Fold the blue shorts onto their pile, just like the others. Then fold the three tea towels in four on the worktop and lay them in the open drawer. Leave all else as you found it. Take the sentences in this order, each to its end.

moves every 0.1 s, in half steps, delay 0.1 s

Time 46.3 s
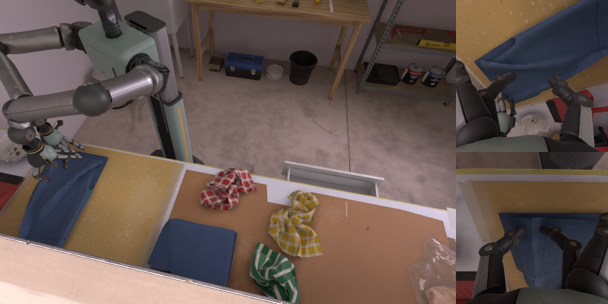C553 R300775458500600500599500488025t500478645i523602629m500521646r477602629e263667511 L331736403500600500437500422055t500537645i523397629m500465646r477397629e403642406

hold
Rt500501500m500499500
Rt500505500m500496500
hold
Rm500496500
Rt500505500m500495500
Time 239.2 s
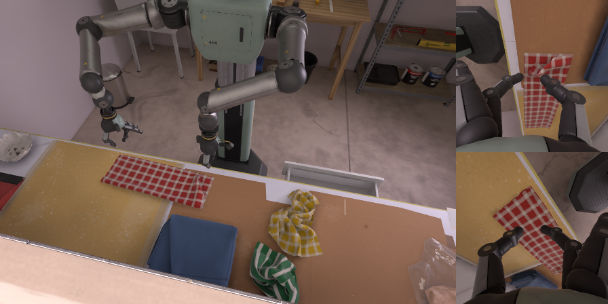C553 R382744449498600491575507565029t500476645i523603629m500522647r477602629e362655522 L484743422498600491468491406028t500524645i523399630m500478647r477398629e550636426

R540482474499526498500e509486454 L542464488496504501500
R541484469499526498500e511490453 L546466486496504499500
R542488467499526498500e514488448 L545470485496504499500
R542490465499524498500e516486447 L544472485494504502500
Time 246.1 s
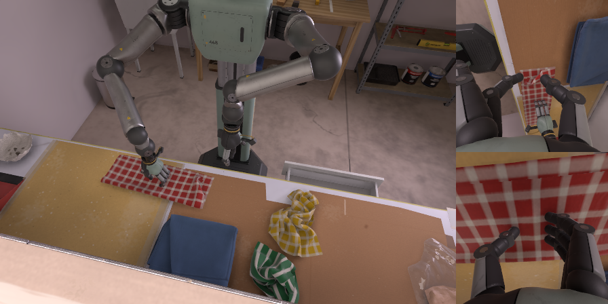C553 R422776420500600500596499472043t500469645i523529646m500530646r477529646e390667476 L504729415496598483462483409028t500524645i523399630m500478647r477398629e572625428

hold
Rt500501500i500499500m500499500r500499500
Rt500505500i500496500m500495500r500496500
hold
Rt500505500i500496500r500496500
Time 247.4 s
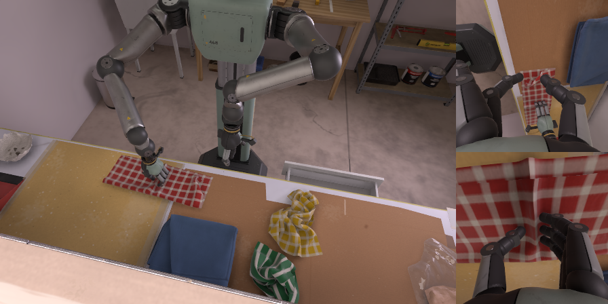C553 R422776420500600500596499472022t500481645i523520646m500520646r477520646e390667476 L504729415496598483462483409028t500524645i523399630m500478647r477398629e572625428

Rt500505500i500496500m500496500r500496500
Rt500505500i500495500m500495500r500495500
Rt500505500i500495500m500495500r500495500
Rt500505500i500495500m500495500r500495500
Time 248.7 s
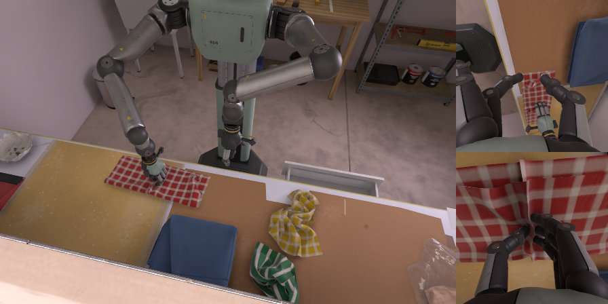C553 R422776420500600499596499472007t500487646i523506647m500512647r477507648e390667476 L504729415496598483462483409028t500524645i523399630m500478647r477398629e572625428

Rt500511495i500495497m500495498r500494497
Rt500519490i500491495m500491496r500489495
Rt500526486i500488494m500487495r500486494
Rm500487495
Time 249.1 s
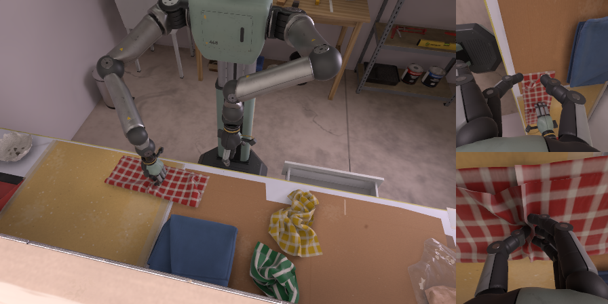C553 R421776420500600500596500472004t500490645i523500645m500511646r477503645e391667476 L504729415496598483462483409028t500524645i523399630m500478647r477398629e572625428

Ri500493496
Ri500495497
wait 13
R501496504
R501488504
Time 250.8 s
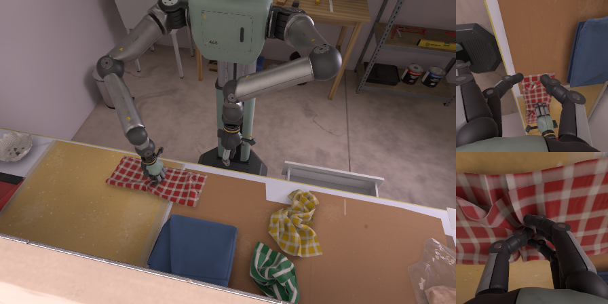C553 R421776420500600500596500472001t500494644i523496643m500512646r477496642e390667476 L504729415496598483462483409028t500524645i523399630m500478647r477398629e572625428

R501478504
R501468502
R502458501
R501450504m500484494r500497499
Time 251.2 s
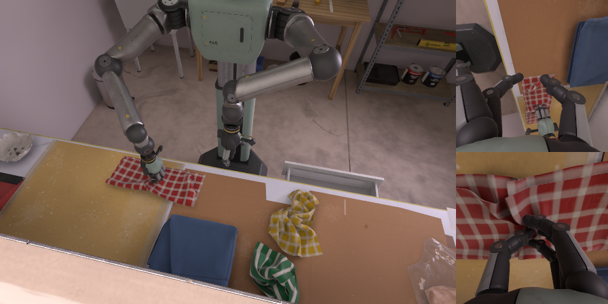C553 R421772420500600500596500472000t500496643i523495642m500513647r477495642e389665477 L503729415496598483462483409028t500524645i523399630m500478647r477398629e572625428

R501446502
R501444502
R501442502
R501442502
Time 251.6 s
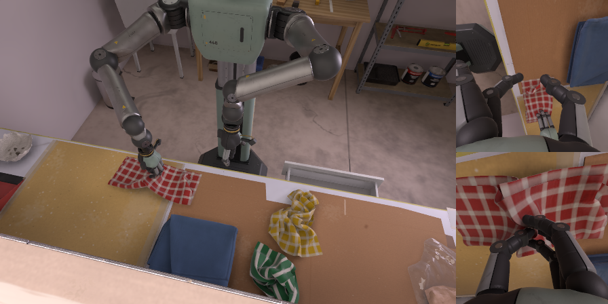C553 R421761420500600500596500472000t500496643i523494642m500513647r477494642e386660478 L503729415496598483462483409028t500524645i523399630m500478647r477398629e572625428

R502440501e496458495
R501442502498498501500e494448495
R498442501496498501500e494444500
R499442504e496448501 Le496500499
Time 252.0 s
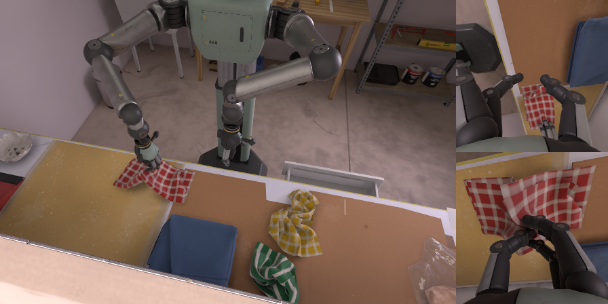C553 R421748420500600499596500473000t500496643i523494642m500513647r477493642e384650478 L503729415496598483462483409028t500524645i523399630m500478647r477398629e572625428

R499440502498500501500e498446501
R495442504498498501500e499440502
R495442504498498501500e501442504
R495442504498498501500e500454506
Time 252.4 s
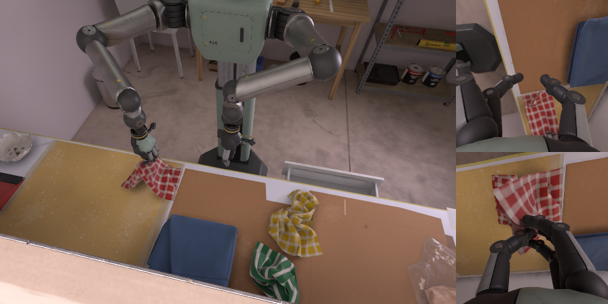C553 R420736420499600497597500474000t500496643i523494642m500513647r477493642e382638480 L503729415496598483462483409028t500524645i523399630m500478647r477398629e572625428

R495444504498498501500e498462509
R493444504496498501500e499458511
R487450506e496464514
R483450505498498501500e492472517
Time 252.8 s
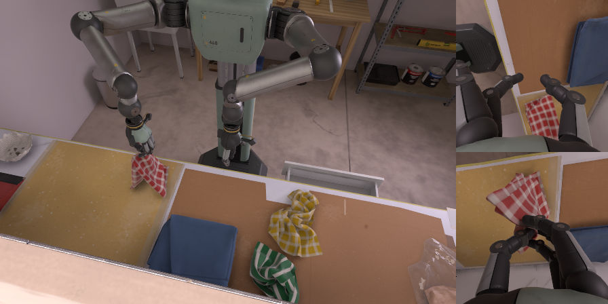C553 R418722421499600494597500475000t500496643i523494642m500513647r477493642e380626484 L503729415496598483462483409028t500524645i523399630m500478647r477398629e572625428

R478454509498498501500e492470521
R474458510498498501500e494464523
R473464508498498501500
R479470506499498502500
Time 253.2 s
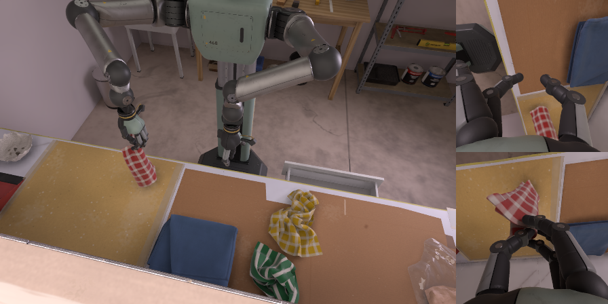C553 R413714422499600493597500477000t500496643i523494642m500513647r477493642e379620488 L503729415496598483462483409028t500524645i523399630m500478647r477398629e572625428

R483478507499498502500
R489484505
R495490504
hold
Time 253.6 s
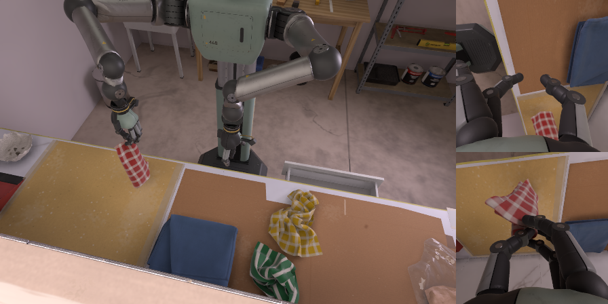C553 R409709423498600492598500478000t500496643i523494642m500513647r477493642e377618492 L503729415496598483462483409028t500524645i523399630m500478647r477398629e572625428

hold
hold
hold
hold
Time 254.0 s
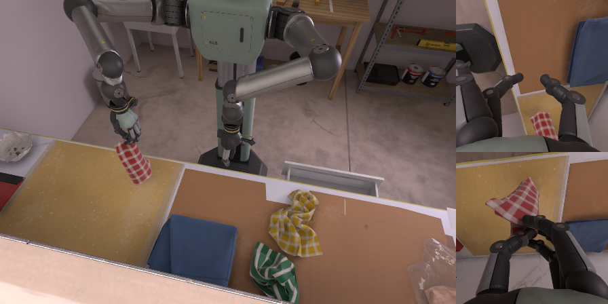C553 R409709423498600492598500478000t500496643i523494642m500513647r477493642e377618492 L503729415496598483462483409028t500524645i523399630m500478647r477398629e572625428

R504498501
hold
R503498503
hold
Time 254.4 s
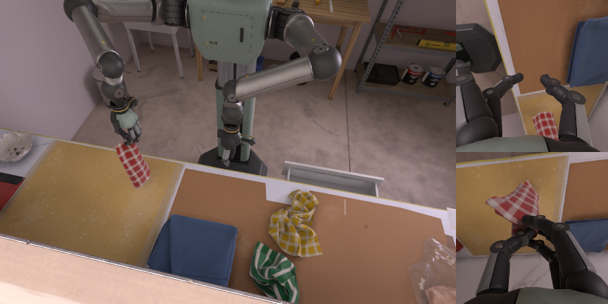C553 R409709423498600492598500478000t500496643i523494642m500513647r477493642e377618492 L503729415496598483462483409028t500524645i523399630m500478647r477398629e572625428

hold
R502498501
hold
hold
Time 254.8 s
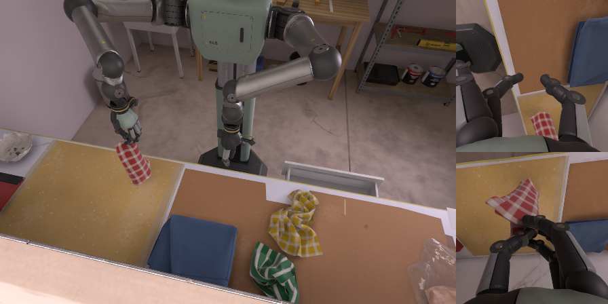C553 R409709423498600492598500478000t500496643i523494642m500513647r477493642e377618492 L503729415496598483462483409028t500524645i523399630m500478647r477398629e572625428

hold
hold
hold
hold
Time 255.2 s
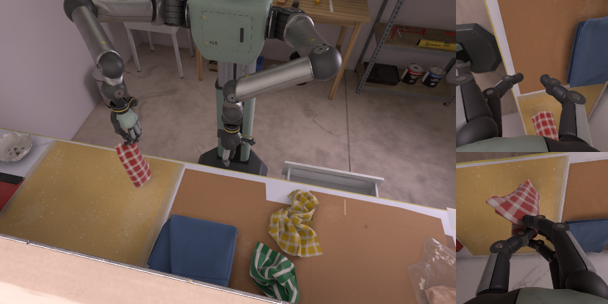C553 R409709423498600492598500478000t500496643i523494642m500513647r477493642e377618492 L503729415496598483462483409028t500524645i523399630m500478647r477398629e572625428

hold
hold
hold
hold
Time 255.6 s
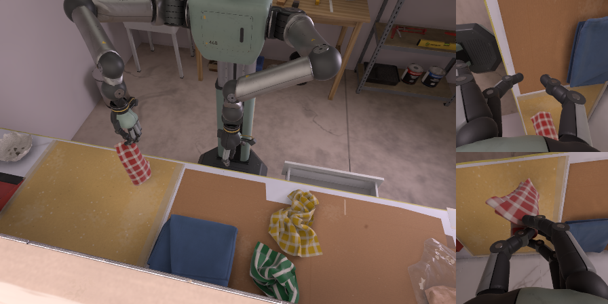C553 R409709423498600492598500478000t500496643i523494642m500513647r477493642e377618492 L503729415496598483462483409028t500524645i523399630m500478647r477398629e572625428

hold
hold
hold
hold
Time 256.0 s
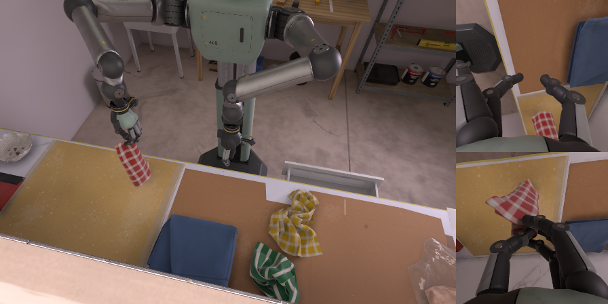C553 R409709423498600492598500478000t500496643i523494642m500513647r477493642e377618492 L503729415496598483462483409028t500524645i523399630m500478647r477398629e572625428

hold
hold
hold
hold
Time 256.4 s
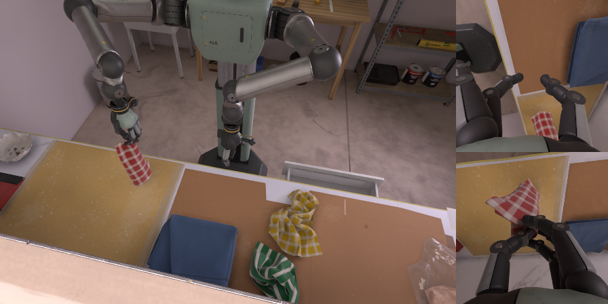C553 R409709423498600492598500478000t500496643i523494642m500513647r477493642e377618492 L503729415496598483462483409028t500524645i523399630m500478647r477398629e572625428

hold
hold
hold
hold
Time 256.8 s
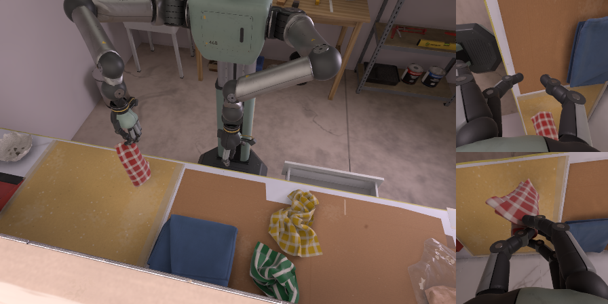C553 R409709423498600492598500478000t500496643i523494642m500513647r477493642e377618492 L503729415496598483462483409028t500524645i523399630m500478647r477398629e572625428

hold
hold
hold
hold
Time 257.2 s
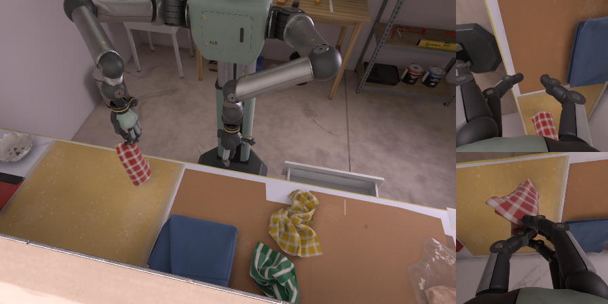C553 R409709423498600492598500478000t500496643i523494642m500513647r477493642e377618492 L503729415496598483462483409028t500524645i523399630m500478647r477398629e572625428

hold
hold
hold
hold
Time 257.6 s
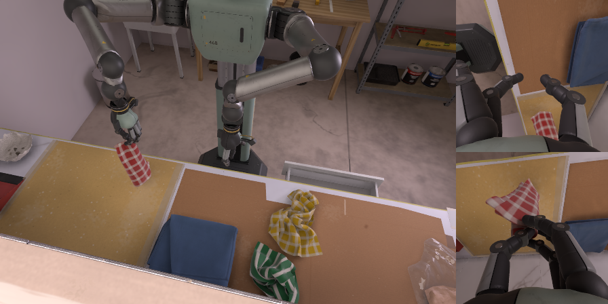C553 R409709423498600492598500478000t500496643i523494642m500513647r477493642e377618492 L503729415496598483462483409028t500524645i523399630m500478647r477398629e572625428

hold
hold
Ri500509503r500509502
Ri500507501r500507500
Ri500507501r500507501
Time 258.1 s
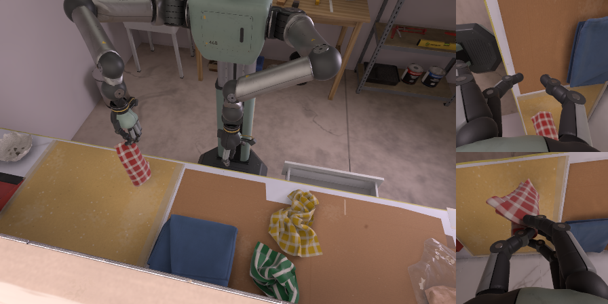C553 R409709423498600492598500478000t500496643i523497643m500514647r477496642e377618492 L503729415496598483462483409028t500524645i523399630m500478647r477398629e572625428

Ri500508501r500508502
Ri500509502r500510503
Ri500510502r500510502
Ri500510502r500510502
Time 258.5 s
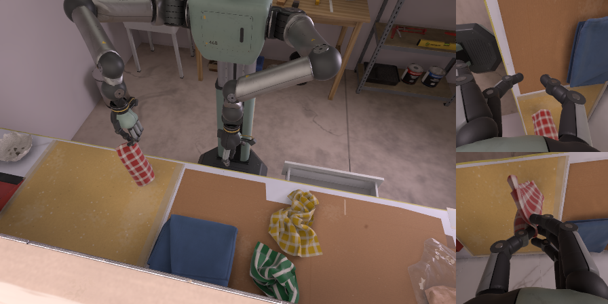C553 R409709423498600492598500478000t500497643i523507644m500514647r477506644e377618492 L503729415496598483462483409028t500524645i523399630m500478647r477398629e572625428

Ri500510502r500510502
Ri500508501r500510502
hold
hold
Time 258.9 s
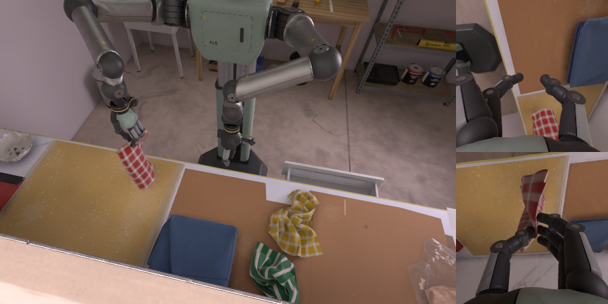C553 R409709423498600492598500478000t500497643i523518646m500514647r477518646e377618492 L503729415496598483462483409028t500524645i523399630m500478647r477398629e572625428

hold
hold
hold
hold
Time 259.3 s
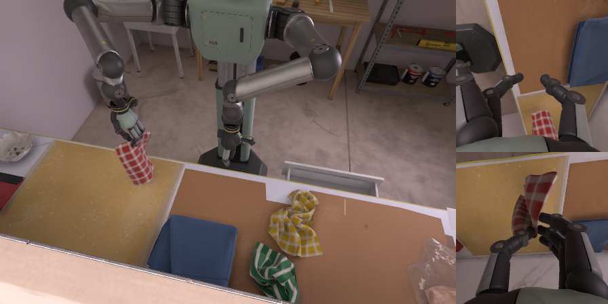C553 R409709423498600492598500478000t500497643i523519646m500514647r477519647e377618492 L503729415496598483462483409028t500524645i523399630m500478647r477398629e572625428

hold
hold
hold
hold
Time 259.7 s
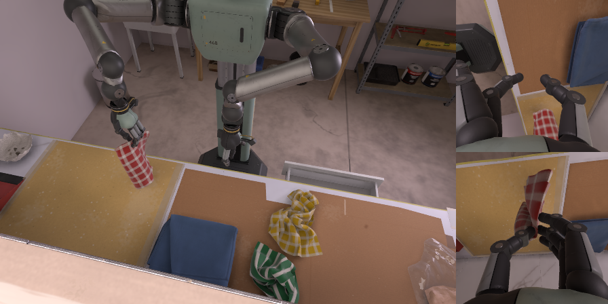C553 R409709423498600492598500478000t500497642i523519646m500514647r477519647e377618492 L503729415496598483462483409028t500524645i523399630m500478647r477398629e572625428

hold
hold
hold
hold
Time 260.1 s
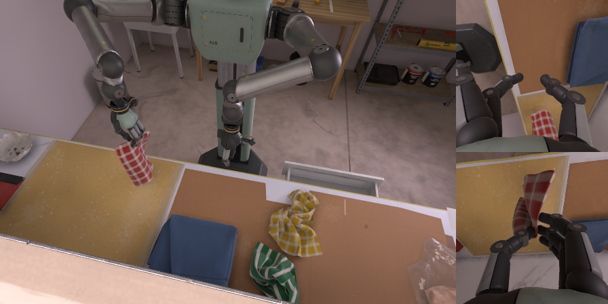C553 R409709423498600492598500478000t500497642i523519646m500514647r477519647e377618492 L503729415496598483462483409028t500524645i523399630m500478647r477398629e572625428

hold
hold
hold
hold
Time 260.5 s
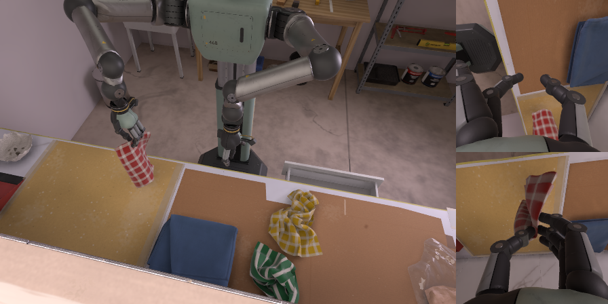C553 R409709423498600492598500478000t500497642i523519646m500514647r477519647e377618492 L503729415496598483462483409028t500524645i523399630m500478647r477398629e572625428

hold
hold
hold
hold
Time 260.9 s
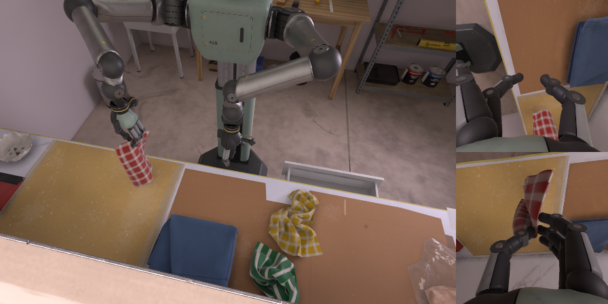C553 R409709423498600492598500478000t500497642i523519646m500514647r477519647e377618492 L503729415496598483462483409028t500524645i523399630m500478647r477398629e572625428

hold
hold
hold
hold
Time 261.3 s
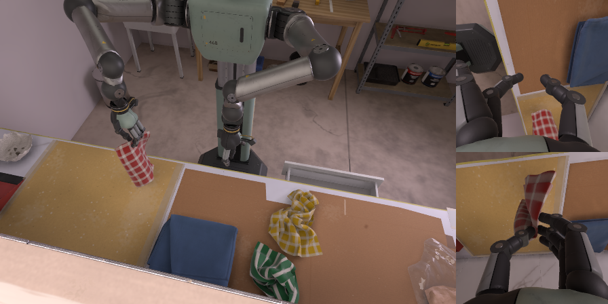C553 R409709423498600492598500478000t500497642i523519646m500514647r477519647e377618492 L503729415496598483462483409028t500524645i523399630m500478647r477398629e572625428

hold
hold
hold
hold
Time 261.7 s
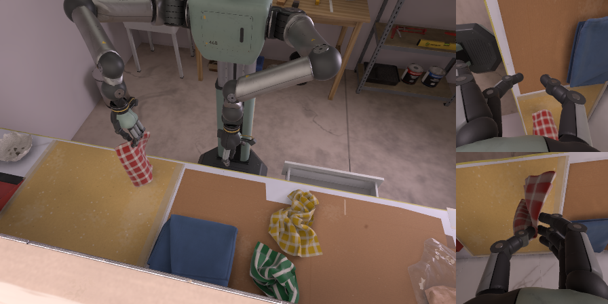C553 R409709423498600492598500478000t500497642i523519646m500514647r477519647e377618492 L503729415496598483462483409028t500524645i523399630m500478647r477398629e572625428

hold
hold
hold
hold
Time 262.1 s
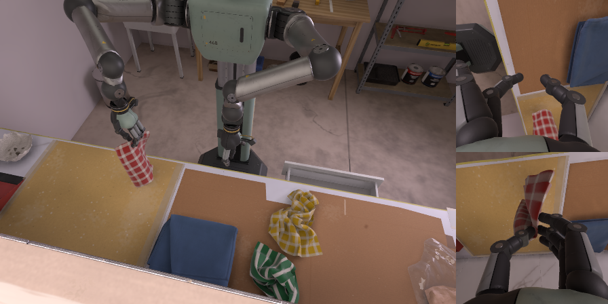C553 R409709423498600492598500478000t500497642i523519646m500514647r477519647e377618492 L503729415496598483462483409028t500524645i523399630m500478647r477398629e572625428

hold
hold
hold
hold
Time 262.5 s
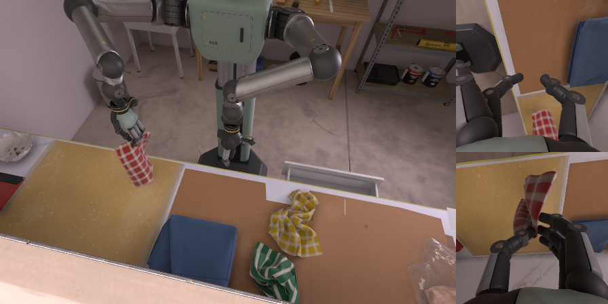C553 R409709423498600492598500478000t500497642i523519646m500514647r477519647e377618492 L503729415496598483462483409028t500524645i523399630m500478647r477398629e572625428

R503502503 L508496500
R503508503 L514494498
R505514503 L520492496
R506516500 L526490495
R508518500 L531488493
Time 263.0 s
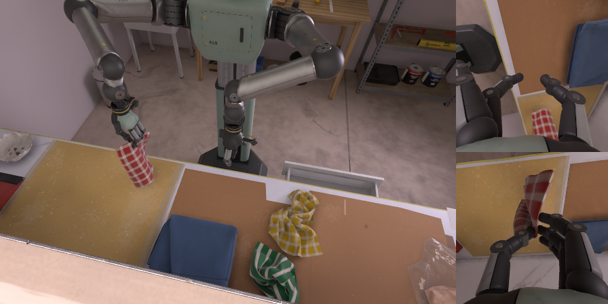C553 R409711423498600492598500478000t500497642i523519646m500514647r477519647e377619491 L506728414496598483462483409028t500524645i523399630m500478647r477398629e575625428

R511520501 L537486491
R513520500 L543484490
R516520499 L547482488e539486513
R522520498501500502500 L550482487
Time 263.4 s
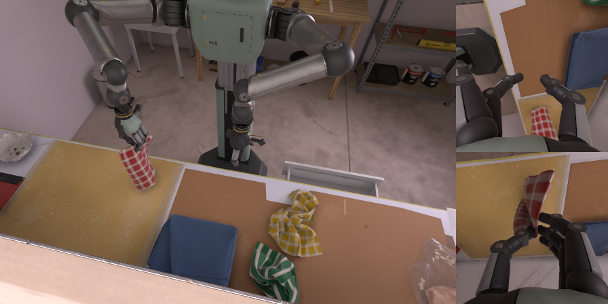C553 R411716423498600492598500478000t500497642i523519646m500514647r477519647e377621489 L513725412496598483462483409028t500524645i523399630m500478647r477398629e583623430

R529518498 L552482487
R538516495501500504500e527500465 L554484486
R544516493 L554484486
R547514490501500504500 L554486486
